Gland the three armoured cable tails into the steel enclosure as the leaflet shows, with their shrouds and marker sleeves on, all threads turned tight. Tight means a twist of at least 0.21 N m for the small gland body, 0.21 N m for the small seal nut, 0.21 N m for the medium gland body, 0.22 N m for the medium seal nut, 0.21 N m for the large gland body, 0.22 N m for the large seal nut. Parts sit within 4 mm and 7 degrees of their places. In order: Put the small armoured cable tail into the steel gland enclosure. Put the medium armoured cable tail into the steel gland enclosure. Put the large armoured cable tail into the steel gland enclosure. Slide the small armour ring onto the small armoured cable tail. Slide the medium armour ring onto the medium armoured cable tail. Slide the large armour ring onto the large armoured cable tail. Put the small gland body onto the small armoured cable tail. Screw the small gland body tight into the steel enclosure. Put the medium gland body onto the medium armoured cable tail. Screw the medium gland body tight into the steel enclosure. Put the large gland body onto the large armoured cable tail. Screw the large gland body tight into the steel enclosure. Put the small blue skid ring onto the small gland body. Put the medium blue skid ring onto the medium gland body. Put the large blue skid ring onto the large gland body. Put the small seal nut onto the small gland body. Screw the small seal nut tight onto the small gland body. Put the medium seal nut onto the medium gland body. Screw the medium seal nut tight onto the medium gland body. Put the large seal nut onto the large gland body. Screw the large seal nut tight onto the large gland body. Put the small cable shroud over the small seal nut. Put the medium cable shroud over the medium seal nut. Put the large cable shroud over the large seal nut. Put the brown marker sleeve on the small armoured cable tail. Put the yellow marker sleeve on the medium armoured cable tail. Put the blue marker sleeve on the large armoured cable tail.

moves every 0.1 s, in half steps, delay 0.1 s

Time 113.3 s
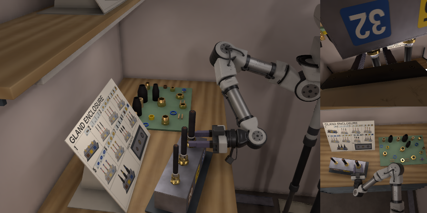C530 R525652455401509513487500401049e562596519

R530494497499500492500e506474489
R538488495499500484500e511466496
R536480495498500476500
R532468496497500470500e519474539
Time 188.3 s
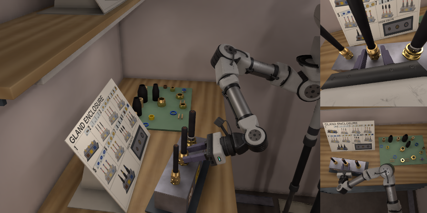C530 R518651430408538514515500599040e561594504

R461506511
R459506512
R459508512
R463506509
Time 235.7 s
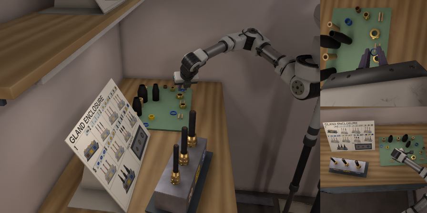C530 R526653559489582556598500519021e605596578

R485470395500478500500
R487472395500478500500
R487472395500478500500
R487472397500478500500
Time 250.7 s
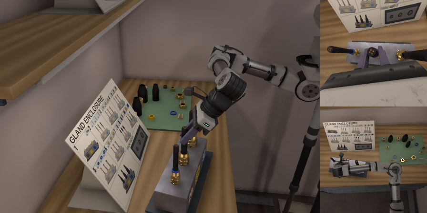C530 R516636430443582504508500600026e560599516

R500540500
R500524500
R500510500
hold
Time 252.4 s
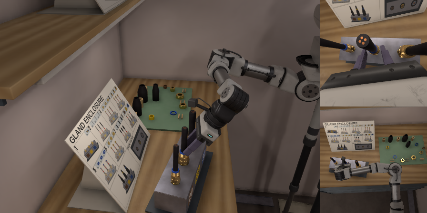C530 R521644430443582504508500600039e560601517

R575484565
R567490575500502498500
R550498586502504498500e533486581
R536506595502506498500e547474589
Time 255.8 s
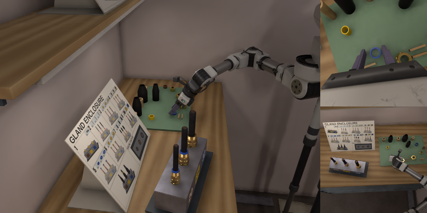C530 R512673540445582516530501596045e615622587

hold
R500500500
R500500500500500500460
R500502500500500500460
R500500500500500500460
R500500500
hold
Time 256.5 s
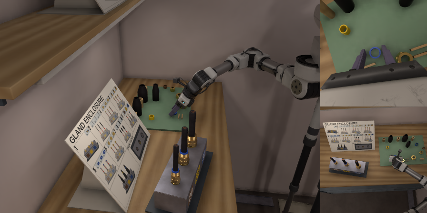C530 R512674540445582516530501596045e615623587

hold
R500500500500500500465
hold
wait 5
R502476491
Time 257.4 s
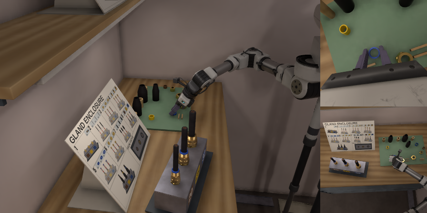C530 R512674540445582516530501596032e615623587

R503452481
R506430466
R506418454500498500500
R508416444500496500500
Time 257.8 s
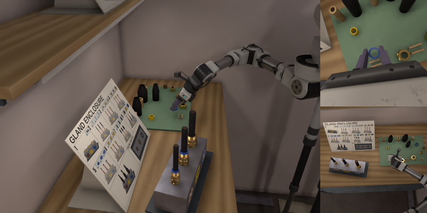C530 R513663535445582516529501596032e613618586

R509422437500494500500
R509428429500494500500
R509436425500494500500
R509442419500494500500
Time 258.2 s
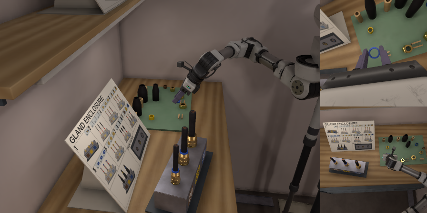C530 R516647521444582514525501597032e607609582

R511446415500492500500
R510448411500492500500
R510450411500492500500
R510450413500492500500
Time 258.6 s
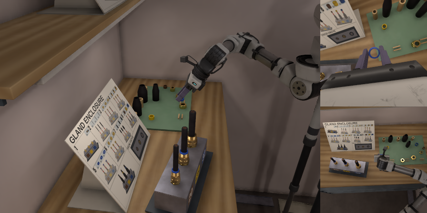C530 R518635503443582511520500598032e597600574

R510450413500492500500
R510450413500492500500
R510452411500492500500
R510452411500492500500
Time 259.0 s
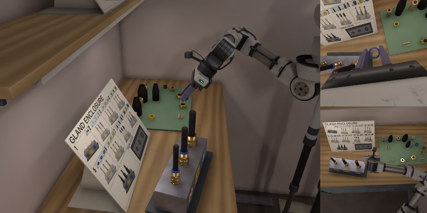C530 R521624484443582508514500599032e587592563

R512456408500492500500e453480433
R513474406500494500500e447500431
R513496406500494500500e450504430
R510512423500496500500
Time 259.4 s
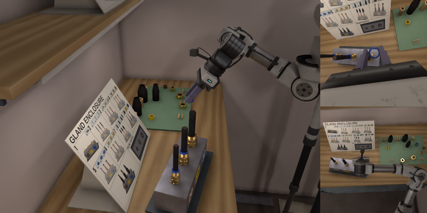C530 R523617464443582505509500600032e577587549

R510516443
R505512471
hold
R500502500
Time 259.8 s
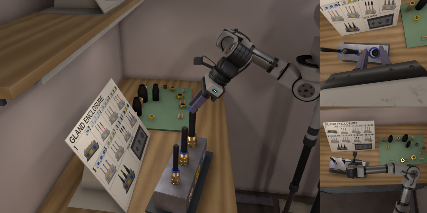C530 R525620454442582505508500600032e572587539

hold
hold
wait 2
R500504502
R501510504
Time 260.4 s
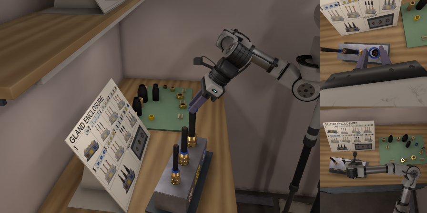C530 R525620454443582504508500600032e572587539

R499516504
R500524502
R500538500
R500552500
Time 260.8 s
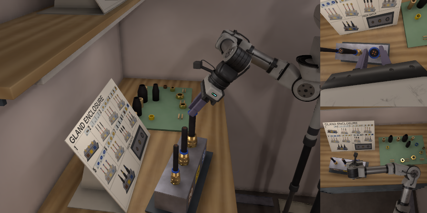C530 R525624455443582504508500600032e572589540

R500564500
R500568500
R500564500
R500556500
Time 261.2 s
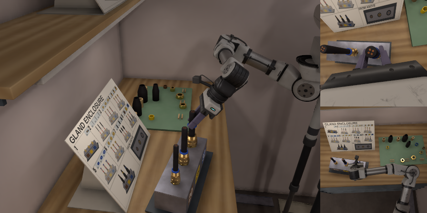C530 R525638455443582504508500600032e570594541

R500540500
R500526500
hold
hold
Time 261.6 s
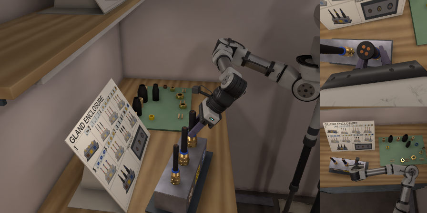C530 R525645455442582504508500600032e569598541

R500502500500500500514
hold
hold
hold
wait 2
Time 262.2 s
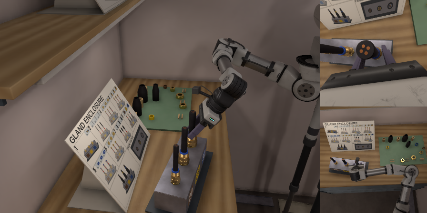C530 R525646455442582504508500600046e569598541

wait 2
R522492498500502500500
R542484498500506500500
R549488503500518500500
R541498513500530500500
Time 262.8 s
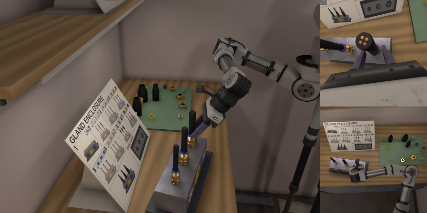C530 R529644455442582505510500600046e569597541

R532508539500532498500
R520512565500530498494
R506514588500522500500
R492516599500512500500
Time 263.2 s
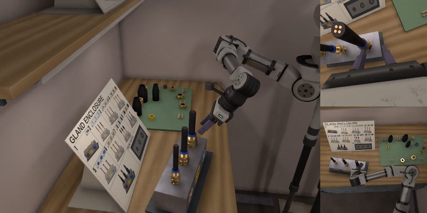C530 R536645462445582517531501595046e570595542

R487516604500508500500e552524584
R485516605502508500500
R484516603502508500500
R484516603500508500500
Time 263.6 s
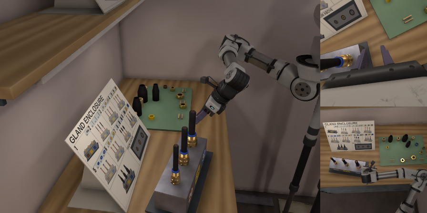C530 R534648484447582522539501592040e581599560

R487516604500508500500
R487514604500508500500
R487514604500508500500
R487514604500508500500
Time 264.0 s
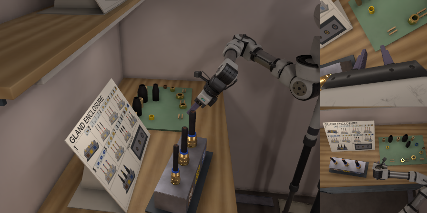C530 R531652506448582525544501590040e596603574

R487516604500508500500
R484516603500508500500
R484514603500508500500
R486514602500508500500
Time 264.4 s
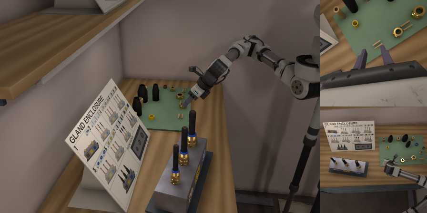C530 R527655529450582527549501587040e611607584

R487514604502508502500
R487516604502508502500
R487516604500508500500
R485514605500506500500
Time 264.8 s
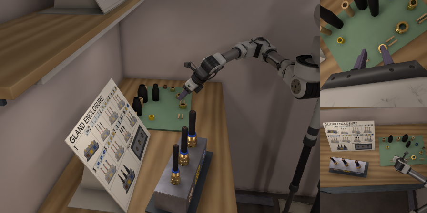C530 R524658551451582531554501584040e623611588

R484514603500506500500
R486514602500508500500
R486516602500508502500
R484516603500506502500
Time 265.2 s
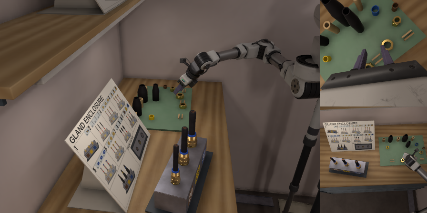C530 R520661573453582533558501581040e630614590

R482516603500506500500
R482514599
R482512581
R487510561
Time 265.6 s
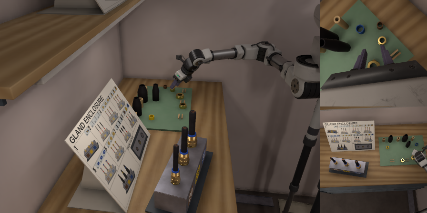C530 R516665595455582534562501579040e631617591

R492504532
hold
R500500500
R500500500
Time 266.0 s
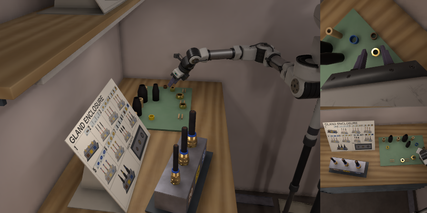C530 R514666603454582534562501579040e630619591

hold
hold
hold
R500516498
R500530500
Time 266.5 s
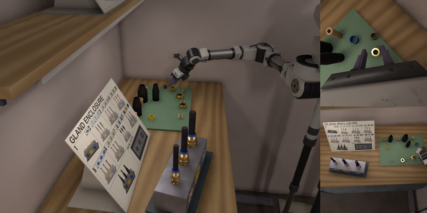C530 R514666603454582534562501579040e630619591

R500536500
R500530500
R502520500
R500512500
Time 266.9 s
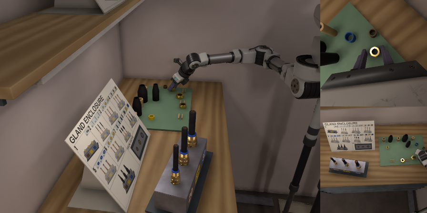C530 R514673603454582534562501579040e630622591

R500506500
hold
R500500500500500500460
hold
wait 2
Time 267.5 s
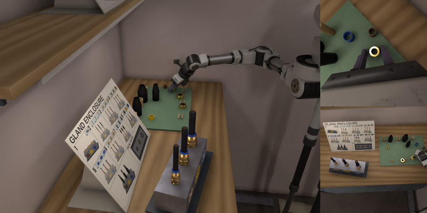C530 R514674603454582534562501579040e630623591

hold
hold
hold
hold
R498492478500490500500
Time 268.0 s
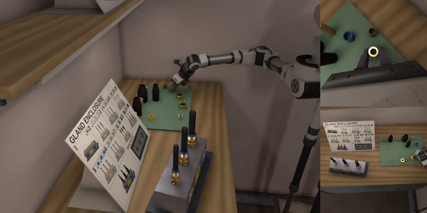C530 R514674603454582534562501579027e630623591

R495482452500478500500
R493474430500470500500
R492468414500466500500
R492464404500468500500
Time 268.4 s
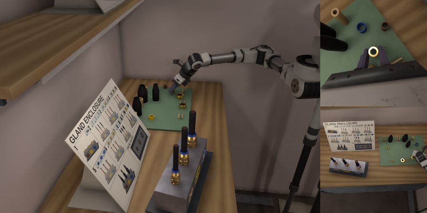C530 R513670592449582527548501588027e631622591

R496464399500472500500
R495464397500478500500
R496466399500482500500
R498466399498486500500
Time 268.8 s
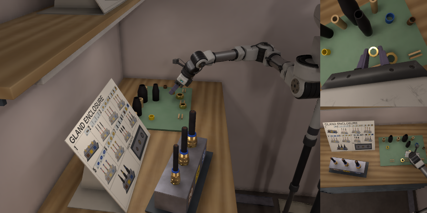C530 R513662570445582517530500595027e630618591

R498466399498492500500
R498468399500494500500e459468487
R498466399500494500500
R498466399500492500500
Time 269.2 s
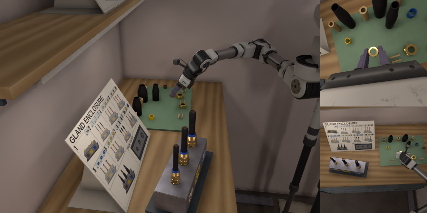C530 R512655548444581513523501597027e623613589

R498466399500492500500
R500466398500494498500
R500466398500494498500
R498466399500494500500
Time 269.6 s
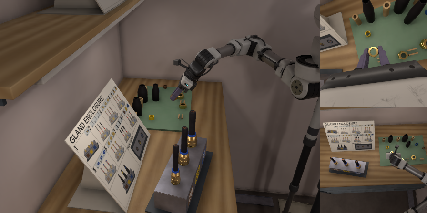C530 R513648527444582510519500598027e612606584

R498468399500494500500
R498468399500492500500
R498466399498492500500
R498466401498494500500
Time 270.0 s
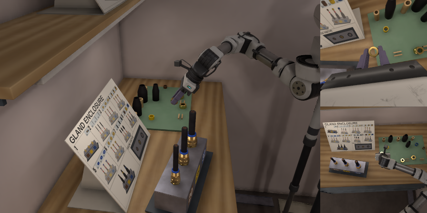C530 R512641505443582507513500599027e598600575

R500466400500494500500
R500466398500494500500
R498466399500494500500
R498466399500492500500
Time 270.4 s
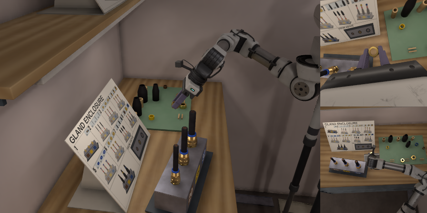C530 R512634483443582505509501600027e586594563

R498466399500492502500e442502427
R500466398500494502500e443506425
R498468399500494500500e453492419
R498466399500494500500
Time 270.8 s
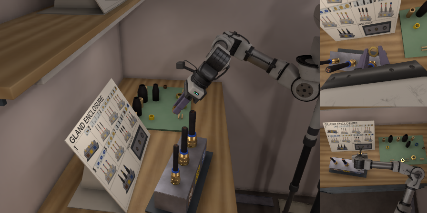C530 R512626462443582502504500600027e574592547

R500466400498494500500
R500466400498492500500
R498468399500492500500e467506407
R497474397500494502500e467514400
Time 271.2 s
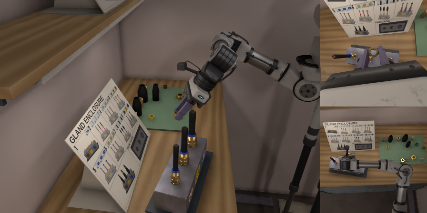C530 R512619440443582499499501600027e568588529

R495484395500496502500e478506400
R491496396500496502500
R488508401
R487516417498498500500
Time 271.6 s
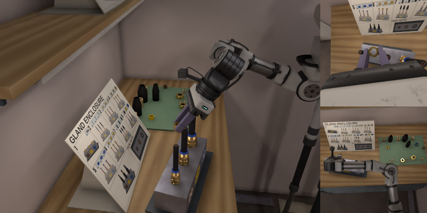C530 R511617418443582498496500600027e563589507

R489518439
R492512469
hold
hold
